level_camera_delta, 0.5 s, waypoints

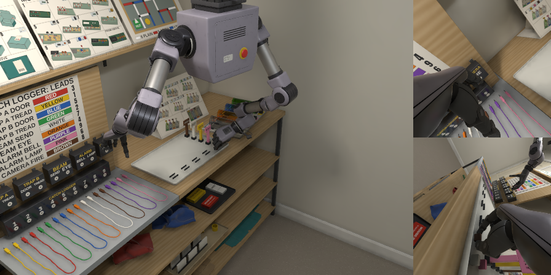R 31 1040 1768, -48 83 29, -72 -18 -67, 1, tips 14 35 123, 22 59 124, 5 44 70, -11 40 62, -27 38 57. L -403 856 1440, 0 100 0, 69 0 -73, 96, tips 15 12 123, 26 -105 124, 5 -106 125, -16 -106 122, -40 -102 103. Base. Camera 1060, -1 49 87, 100 2 0

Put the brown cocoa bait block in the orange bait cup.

R501475502500501499499t502508497i499492498m500500494r500501494l500501496 L500500500 B500500500
